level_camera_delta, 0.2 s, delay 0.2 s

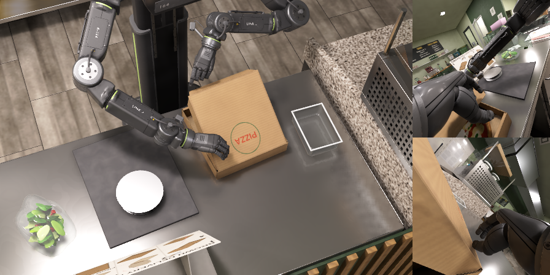R 83 1639 963, 52 85 -6, 84 -53 -9, 12, tips 13 27 104, 18 52 106, 4 52 105, -10 52 103, -23 54 92. L -11 1559 1192, -32 91 -25, 17 32 93, 27, tips 12 -12 105, 13 -66 105, 6 -37 62, -8 -34 55, -18 -33 50. Base. Camera 1736, 2 85 53, 100 -2 0

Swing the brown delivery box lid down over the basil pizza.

R500500500500500500503t499498501i500500500m500500500l500500500 L528456440525499513501t500500500i500500500m500500500r500500500l500500499 B500500500
